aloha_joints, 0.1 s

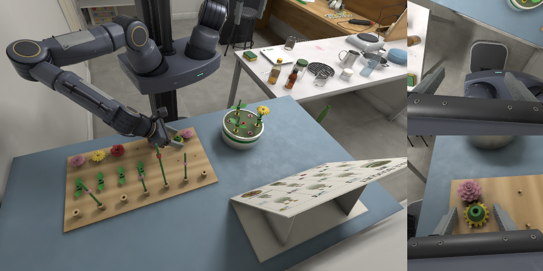R joints 74 68 62 107 -46 44 -74, 426 -224 26, 15 69 -71, 98 -22 0, 65. L joints -32 -8 -6 110 -19 87 28, 296 192 351, 0 0 -100, 0 -100 0, 110. Torso joints 574. Camera 863 -456 632, -49 41 -76, 59 81 6
[-0.557, -0.137, -0.113, 1.922, -0.331, 1.517, 0.491, 1.00, 1.299, 1.182, 1.088, 1.865, -0.811, 0.763, -1.292, 0.59, 0.574]

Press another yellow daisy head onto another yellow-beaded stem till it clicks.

[-0.557, -0.137, -0.113, 1.922, -0.331, 1.517, 0.491, 1.00, 1.298, 1.184, 1.085, 1.864, -0.814, 0.761, -1.293, 0.59, 0.574]
